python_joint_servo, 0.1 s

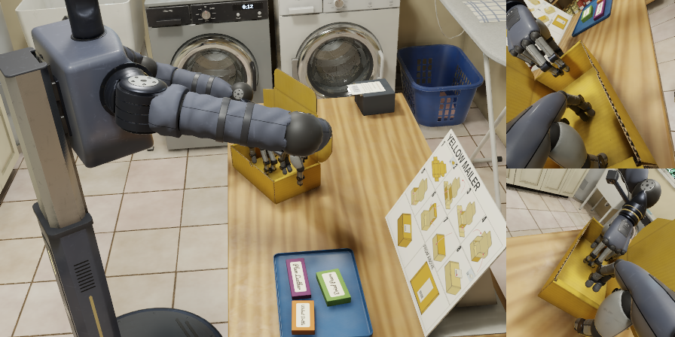R joints 77 41 -110 89 -59 33 113, 498 -116 69, 4 5 -100, 2 100 5, 50, tips 15 14 125, 24 79 126, 6 79 125, -10 41 60, -22 39 54. L joints 45 30 -68 82 -99 53 130, 492 53 17, 0 -1 -100, -7 100 -1, 59, tips 15 -9 124, 24 -84 125, 7 -83 125, -10 -40 65, -21 -39 59. Torso joints 755. Base. Camera -311 -1394 1084, 40 74 -55, 86 -51 -7
right.servo_j([1.346, 0.721, -1.928, 1.547, -1.038, 0.583, 1.977])
right.gripper.move(0.050)
right.move_thumb(0.015, 0.014, 0.125)
right.move_index(0.024, 0.079, 0.126)
right.move_middle(0.006, 0.079, 0.125)
right.move_ring(-0.010, 0.041, 0.060)
right.move_little(-0.022, 0.039, 0.054)
left.servo_j([0.781, 0.519, -1.194, 1.423, -1.732, 0.933, 2.269])
left.gripper.move(0.059)
left.move_thumb(0.015, -0.009, 0.124)
left.move_index(0.024, -0.084, 0.125)
left.move_middle(0.007, -0.083, 0.125)
left.move_ring(-0.010, -0.040, 0.065)
left.move_little(-0.021, -0.039, 0.059)
torso.move(0.755)
base.move(0.000, 0.000, 0.000)

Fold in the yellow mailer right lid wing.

right.servo_j([1.402, 0.724, -1.930, 1.555, -1.017, 0.653, 2.022])
right.gripper.move(0.072)
right.move_thumb(0.015, 0.003, 0.125)
right.move_index(0.024, 0.090, 0.126)
right.move_middle(0.006, 0.090, 0.126)
right.move_ring(-0.010, 0.041, 0.063)
right.move_little(-0.021, 0.040, 0.058)
left.servo_j([0.759, 0.511, -1.190, 1.380, -1.709, 0.916, 2.219])
left.gripper.move(0.058)
left.move_thumb(0.015, -0.010, 0.124)
left.move_middle(0.006, -0.083, 0.125)
left.move_ring(-0.010, -0.040, 0.064)
torso.move(0.754)
